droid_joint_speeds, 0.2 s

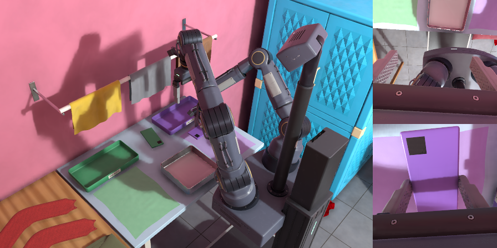R joints -2 52 16 92 -44 50 -47, 501 -91 78, 0 1 -100, 100 3 0, 70. L joints -28 3 5 73 -19 114 26, 330 184 526, 0 0 -100, 0 -100 0, 110. Torso joints 510. Base. Camera -486 996 1351, 54 -53 -65, -69 -72 2

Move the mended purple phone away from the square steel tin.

[0.27, -0.13, -0.10, 0.28, -0.09, -0.25, -0.13, 0.42, 0.00, 0.00, 0.00, 0.00, 0.00, 0.00, 0.00, 0.00, 0.001, 0.000, 0.000, 0.00]
